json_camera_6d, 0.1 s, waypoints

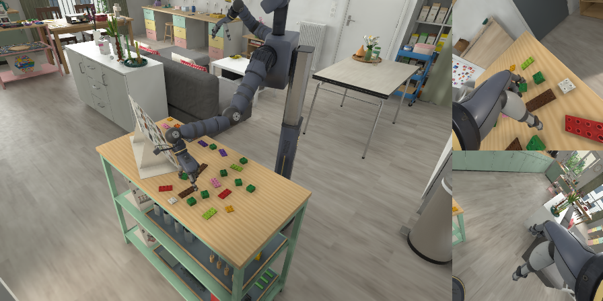R -32 -748 1820, -3 82 57, -92 -24 30, 96, tips 15 -12 123, 21 106 124, 4 106 125, -13 107 122, -28 104 102. L -172 144 1244, -3 82 57, -70 -42 57, 71, tips 15 12 123, 15 -104 124, 6 -44 74, -10 -40 66, -21 -39 60. Base. Camera 893, 3 -82 -57
{"right": {"position": [-0.032, -0.748, 1.820], "rotation": [-0.383, 0.520, -0.763, -0.923, -0.239, 0.301], "gripper": 0.096, "thumb": [0.015, -0.012, 0.123], "index": [0.021, 0.106, 0.124], "middle": [0.004, 0.106, 0.125], "ring": [-0.013, 0.107, 0.122], "little": [-0.028, 0.104, 0.102]}, "left": {"position": [-0.172, 0.144, 1.244], "rotation": [-0.711, 0.388, -0.587, -0.703, -0.425, 0.571], "gripper": 0.071, "thumb": [0.015, 0.012, 0.123], "index": [0.015, -0.104, 0.124], "middle": [0.006, -0.044, 0.074], "ring": [-0.010, -0.040, 0.066], "little": [-0.021, -0.039, 0.060]}, "base": [0.000, 0.000, 0.000]}

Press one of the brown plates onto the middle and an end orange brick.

{"right": {"position": [-0.032, -0.748, 1.820], "rotation": [-0.384, 0.520, -0.763, -0.923, -0.239, 0.301], "gripper": 0.096, "thumb": [0.015, -0.012, 0.123], "index": [0.021, 0.106, 0.124], "middle": [0.004, 0.106, 0.125], "ring": [-0.013, 0.107, 0.122], "little": [-0.028, 0.104, 0.102]}, "left": {"position": [-0.173, 0.146, 1.245], "rotation": [-0.711, 0.388, -0.587, -0.703, -0.425, 0.571], "gripper": 0.055, "thumb": [0.015, 0.001, 0.124], "index": [0.015, -0.092, 0.125], "middle": [0.006, -0.044, 0.074], "ring": [-0.010, -0.040, 0.065], "little": [-0.021, -0.039, 0.059]}, "base": [0.000, 0.000, 0.000]}
